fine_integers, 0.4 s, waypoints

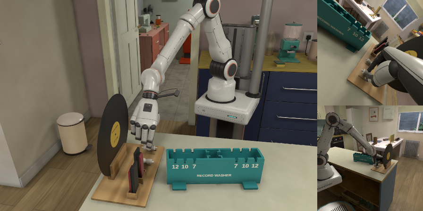R 622 -127 889, 8 -6 -100, 92 39 5, 1, tips 21 50 177, 23 82 179, 9 62 99, -14 57 88, -30 57 79. Base. Camera 1361 368 1491, -78 -47 -43, -51 86 -2
62214,-12679,88898,16915,25346,-67,115,2111,4965,17681,2289,8217,17869,893,6202,9876,-1363,5719,8801,-2989,5674,7897,0,0,0

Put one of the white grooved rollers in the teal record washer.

61550,-7068,94499,19001,24842,-396,0,2236,6007,17351,2415,7195,17532,897,6178,9324,-1374,5838,8154,-3002,5835,7398,25,60,0
